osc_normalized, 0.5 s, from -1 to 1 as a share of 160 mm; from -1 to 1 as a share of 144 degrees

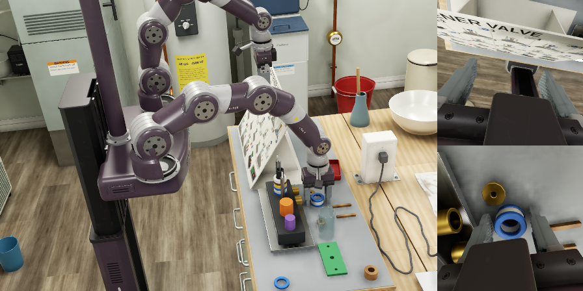R 540 -83 26, 0 1 -100, 100 -1 0, 55. L 424 234 314, 0 0 -100, 0 -100 0, 94. Base. Camera 221 -1419 1131, 1 84 -54, 99 -7 -9

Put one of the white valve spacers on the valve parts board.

[-0.002, 0.002, 0.638, 0.000, 0.000, 0.000, -0.18, 0.000, 0.000, 0.000, 0.000, 0.000, 0.000, -1.00, 0.000, 0.000, 0.000]
